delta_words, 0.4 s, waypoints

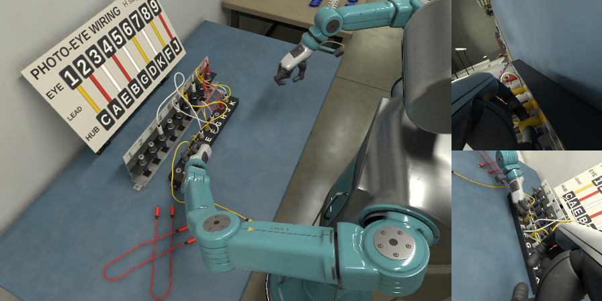R 207 716 813, 0 100 0, -94 0 -34, 14, tips 17 27 106, 18 67 107, 6 43 74. L -131 861 652, -63 41 66, -72 3 -69, 1, tips 17 -35 106, 18 -57 108, 7 -45 62. Base. Camera 909, 0 80 60, 100 0 0

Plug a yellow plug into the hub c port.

R right 0t500500500i500500500m500500499 L right 1 down 2 near 1 tipaway 0 open 2t500501500i500499500m500500500 B500500500
